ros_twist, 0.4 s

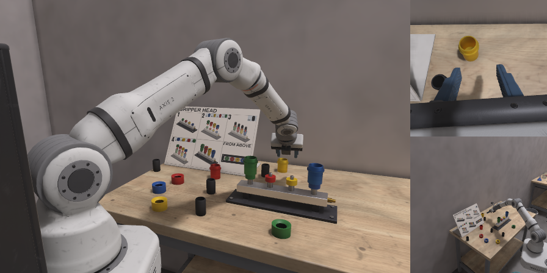R 717 -492 108, 70 -18 -70, -24 -97 1, 54. Camera -354 -274 432, 97 10 -23, 10 -100 -2

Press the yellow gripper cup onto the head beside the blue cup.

twist: {linear: {x: 0.152, y: 0.020, z: -0.046}, angular: {x: 0.00, y: -0.04, z: -0.24}}
gripper: {position: 0.054}
